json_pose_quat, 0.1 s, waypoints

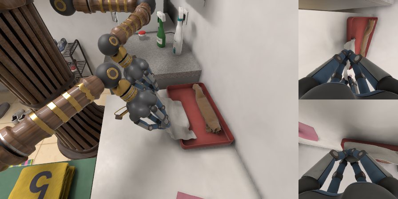R 762 -147 939, 64 6 -77, 25 93 27, 0, tips 0 -8 179, 11 0 181, 0 11 181, -13 5 184. L 665 35 951, 59 16 -79, 23 91 35, 0, tips 0 7 182, 11 -2 184, 0 -10 182, -11 -1 181. Base. Camera 834 -444 1419, -26 62 -74, 94 33 -5
{"right": {"position": [0.762, -0.147, 0.939], "rotation": [0.328, 0.164, 0.926, 0.089], "gripper": 0.000, "thumb": [0.000, -0.008, 0.179], "index": [0.011, 0.000, 0.181], "middle": [0.000, 0.011, 0.181], "ring": [-0.013, 0.005, 0.184]}, "left": {"position": [0.665, 0.035, 0.951], "rotation": [0.292, 0.165, 0.932, 0.138], "gripper": 0.000, "thumb": [0.000, 0.007, 0.182], "index": [0.011, -0.002, 0.184], "middle": [0.000, -0.010, 0.182], "ring": [-0.011, -0.001, 0.181]}, "base": [0.000, 0.000, 0.000]}

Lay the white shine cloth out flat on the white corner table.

{"right": {"position": [0.744, -0.155, 0.918], "rotation": [0.319, 0.167, 0.929, 0.083], "thumb": [0.000, 0.014, 0.165], "index": [-0.023, 0.000, 0.157], "middle": [0.000, -0.024, 0.156], "ring": [0.027, 0.000, 0.157]}, "left": {"position": [0.645, 0.025, 0.927], "rotation": [0.291, 0.165, 0.932, 0.138], "thumb": [0.000, -0.020, 0.165], "index": [-0.029, 0.000, 0.158], "middle": [0.000, 0.026, 0.156], "ring": [0.025, 0.000, 0.156]}}
